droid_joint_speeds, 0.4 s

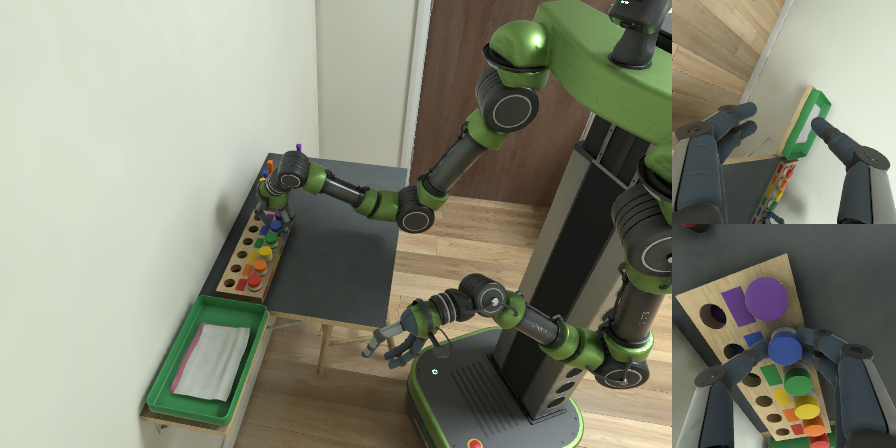R joints 21 21 97 -14 -80 -161, 591 -442 53, 0 0 -100, -74 67 0, 27, tips 0 -23 145, 12 21 146, -12 21 147. L joints -28 -17 139 -41 -46 -146, 499 110 162, 71 0 -71, 71 0 71, 60, tips 0 39 145, 12 -38 146, -12 -38 147. Torso joints 506. Base. Camera 764 595 1045, -24 -69 -69, -95 33 0

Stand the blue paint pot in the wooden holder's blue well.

[0.00, 0.00, 0.00, 0.00, 0.00, 0.00, 0.69, 0.000, -0.034, 0.004, 0.000, 0.030, 0.003, 0.000, 0.032, 0.004, 0.00, 0.00, 0.00, 0.00, 0.00, 0.00, 0.52, 0.000, 0.000, 0.000, 0.000, 0.000, 0.000, 0.000, 0.000, 0.000, 0.000, 0.000, 0.000, 0.000]
